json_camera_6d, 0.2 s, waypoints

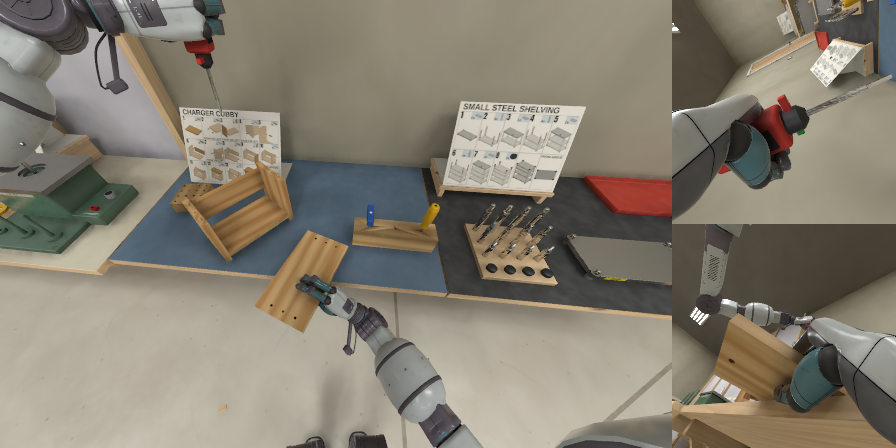R -99 194 682, -90 -32 29, -2 -64 -77, 11, tips 21 40 153, 29 71 154, 5 72 154. L -236 -410 447, 26 -67 69, -96 -12 25, 0, tips 13 -56 140, 27 -38 131, 8 -44 97. Base. Head -5 50. Camera 1429, 0 -64 -77
{"right": {"position": [-0.099, 0.194, 0.682], "rotation": [-0.435, 0.700, -0.566, -0.021, -0.637, -0.771], "gripper": 0.011, "thumb": [0.021, 0.040, 0.153], "index": [0.029, 0.071, 0.154], "middle": [0.005, 0.072, 0.154]}, "left": {"position": [-0.236, -0.410, 0.447], "rotation": [0.080, 0.733, 0.676, -0.961, -0.122, 0.247], "gripper": 0.000, "thumb": [0.013, -0.056, 0.140], "index": [0.027, -0.038, 0.131], "middle": [0.008, -0.044, 0.097]}, "base": [0.000, 0.000, 0.000], "head": [-0.089, 0.874]}

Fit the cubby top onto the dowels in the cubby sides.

{"right": {"position": [-0.099, 0.194, 0.682], "rotation": [-0.436, 0.700, -0.566, -0.022, -0.637, -0.771], "gripper": 0.000, "thumb": [0.025, 0.078, 0.136], "index": [0.029, 0.044, 0.142], "middle": [0.006, 0.058, 0.148]}, "left": {"position": [-0.236, -0.410, 0.446], "rotation": [0.078, 0.737, 0.671, -0.962, -0.122, 0.246], "gripper": 0.000, "thumb": [0.017, -0.075, 0.133], "index": [0.027, -0.035, 0.128], "middle": [0.009, -0.039, 0.093]}, "base": [0.000, 0.000, -0.001], "head": [-0.089, 0.874]}
